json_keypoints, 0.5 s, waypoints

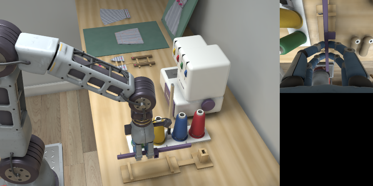R 703 -66 105, 1 0 -100, -1 -100 0, 3, tips 18 -8 145, 18 10 146, -18 10 145, -18 -8 145. Camera 560 -707 944, 16 73 -66, 98 -21 -1
{"arm": {"points": [702.2, -65.7, 225.2, 702.9, -54.4, 105.2, 702.7, -77.0, 105.2], "thumb": [18.4, -8.5, 145.1], "index": [18.4, 10.1, 145.7], "middle": [-18.4, 10.4, 145.2], "ring": [-18.4, -8.3, 145.3]}}

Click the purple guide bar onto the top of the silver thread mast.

{"arm": {"points": [723.4, -72.6, 363.3, 713.3, -42.2, 247.2, 712.5, -61.9, 243.9], "thumb": [18.4, 27.9, 117.4], "index": [18.4, -39.7, 101.0], "middle": [-18.4, -37.9, 103.2], "ring": [-18.4, 39.5, 101.6]}}
